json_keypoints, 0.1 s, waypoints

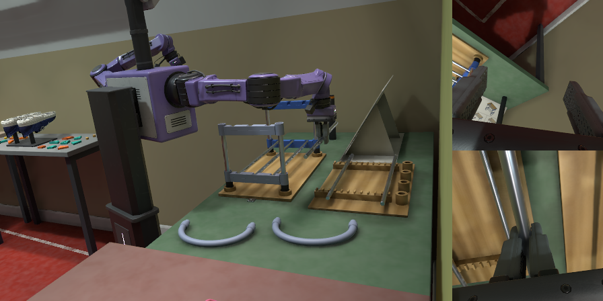R 432 -489 153, 0 -1 -100, -35 94 -1, 11. L 424 276 371, 32 -22 -92, 56 83 0, 94. Base. Camera -713 -1305 543, 62 74 -27, 74 -67 -12
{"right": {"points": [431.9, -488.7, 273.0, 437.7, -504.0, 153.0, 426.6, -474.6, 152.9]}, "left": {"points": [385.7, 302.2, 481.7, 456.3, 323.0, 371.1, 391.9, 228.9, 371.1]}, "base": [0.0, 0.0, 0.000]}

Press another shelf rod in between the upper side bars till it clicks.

{"right": {"points": [429.5, -433.0, 373.0, 432.8, -442.2, 252.9, 425.9, -423.4, 253.0]}, "left": {"points": [385.7, 303.1, 481.9, 456.5, 323.3, 371.3, 391.4, 229.7, 371.3]}}
